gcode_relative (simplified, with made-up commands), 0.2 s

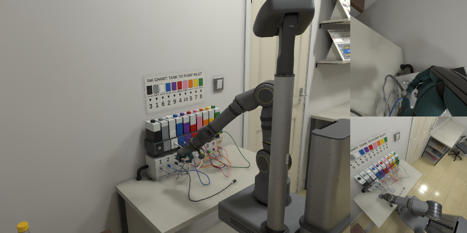R 444 137 151, 28 -24 -93, 79 61 8, 2, tips 13 28 91, 16 48 92, 5 38 53. Base. Camera -465 825 696, 79 -56 -26, -59 -81 -5

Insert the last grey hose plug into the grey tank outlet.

G91 G1 X10.6 Y-1.8 Z6.4 A-0.7 B-0.1 C7.1 S0.0
